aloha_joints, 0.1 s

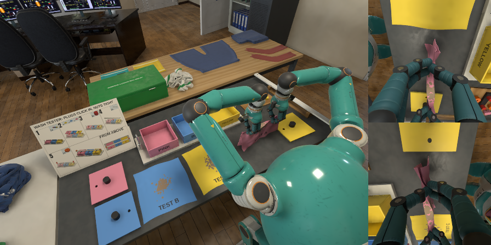R joints 126 75 -62 128 117 -99 -94, 370 -153 136, -1 0 -100, -100 1 1, 0, tips 0 -4 142, 12 4 144, -12 5 144. L joints 154 49 -91 114 -57 79 91, 369 0 136, 0 0 -100, 100 0 0, 0, tips 0 5 143, 12 -3 144, -12 -6 145. Torso joints 336. Base. Camera -79 500 850, 66 -24 -71, -42 -90 -9
[2.680, 0.863, -1.594, 1.994, -0.989, 1.372, 1.589, 0.00, 0.000, 0.005, 0.143, 0.012, -0.003, 0.144, -0.012, -0.006, 0.145, 2.197, 1.304, -1.076, 2.239, 2.045, -1.723, -1.634, 0.00, 0.000, -0.004, 0.142, 0.012, 0.004, 0.144, -0.012, 0.005, 0.144, 0.336, 0.000, 0.000, 0.000]

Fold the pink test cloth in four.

[2.680, 0.864, -1.594, 1.994, -0.989, 1.372, 1.589, 0.00, 0.000, -0.024, 0.122, 0.012, 0.018, 0.131, -0.012, 0.018, 0.131, 2.196, 1.304, -1.076, 2.239, 2.045, -1.723, -1.634, 0.00, 0.000, 0.022, 0.123, 0.012, -0.018, 0.131, -0.012, -0.017, 0.131, 0.336, 0.000, 0.000, 0.000]
